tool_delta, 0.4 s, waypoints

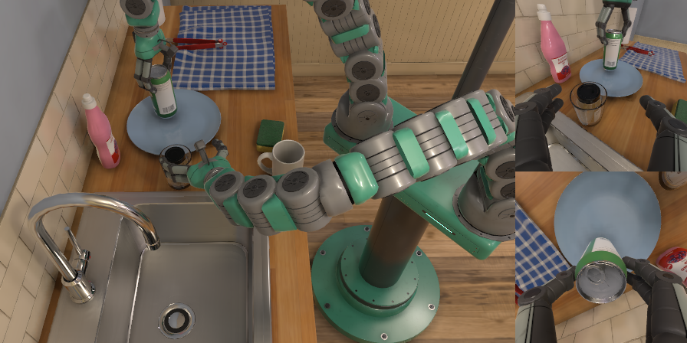R -267 789 947, 1 100 0, -48 0 -88, 57, tips 0 -38 145, 12 36 146, -12 35 147. L -156 797 687, -47 39 80, 86 -1 51, 112, tips 0 65 145, 12 -64 147, -12 -64 147. Camera 1847, 0 78 62, 100 0 0

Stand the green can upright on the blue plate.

R499500513500500500485t500535489i500472493m500472493 L502479510502501500499t500499500i500500500m500501500
